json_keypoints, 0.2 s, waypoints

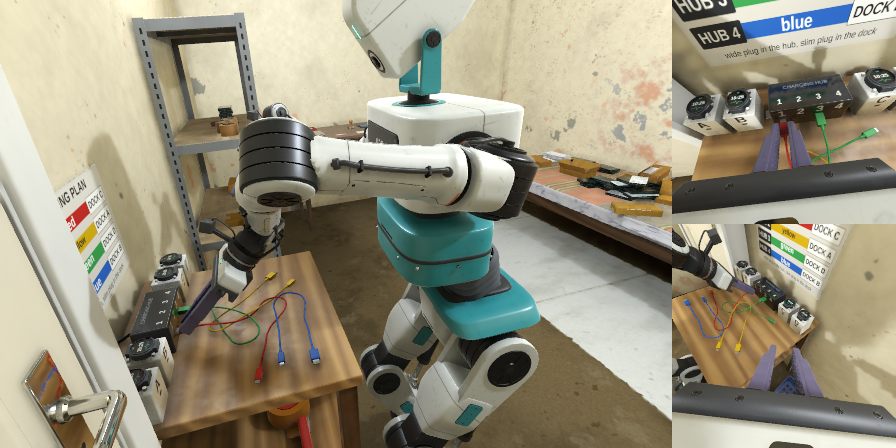R 466 -300 191, 49 52 -70, 73 -69 0, 29. L 573 63 49, 70 7 -71, 9 -100 0, 16. Base. Camera 347 692 511, -13 -90 -41, -98 17 -7
{"right": {"points": [408.2, -362.0, 275.6, 448.5, -283.0, 191.1, 484.3, -316.6, 191.1]}, "left": {"points": [489.3, 55.3, 134.5, 574.8, 45.5, 49.0, 571.6, 81.2, 49.2]}, "base": [0.0, 0.0, 0.000]}

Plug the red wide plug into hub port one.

{"right": {"points": [407.9, -361.9, 275.9, 448.3, -283.0, 191.4, 484.0, -316.6, 191.3]}, "left": {"points": [497.7, 56.6, 134.4, 582.6, 54.7, 49.0, 580.8, 74.6, 49.1]}, "base": [-0.1, 0.0, 0.000]}
